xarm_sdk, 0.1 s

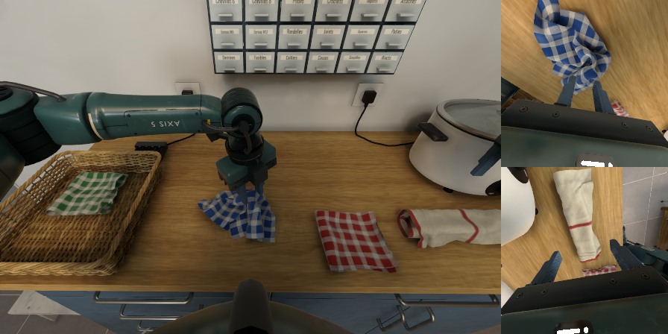R 388 -479 1055, 1 1 -100, -100 1 -1, 91. L 431 -1 991, 7 -8 -99, 59 -80 11, 33. Base. Head 0 42. Camera 113 0 1358, 74 0 -67, 0 -100 0
right.set_servo_cartesian([387.7, -478.7, 1055.4, -179.6, 0.3, -90.3])
right.set_gripper_position(700)
left.set_servo_cartesian([431.4, -1.5, 990.7, 173.9, -0.2, 36.1])
left.set_gripper_position(253)
base.move(0.0, 0.0, 0.0)
head.move(0.1, 42.0)

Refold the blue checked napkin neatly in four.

left.set_servo_cartesian([425.7, 5.2, 997.7, 176.1, -0.4, 31.1])
base.move(0.0, 0.1, 0.0)
